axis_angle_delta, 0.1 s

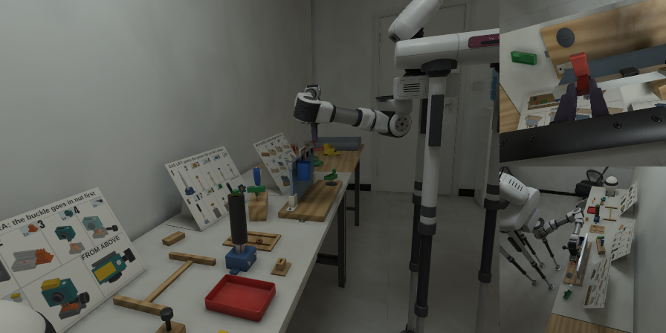R 590 -171 277, -1 0 -100, 0 100 0, 19. Base. Camera 259 1381 517, 40 -89 -23, -92 -39 -7

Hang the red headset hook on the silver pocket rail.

position: -0.1 0.1 -1.4; rotation: -0.95 -0.30 0.02 0.6; gripper: 0.0
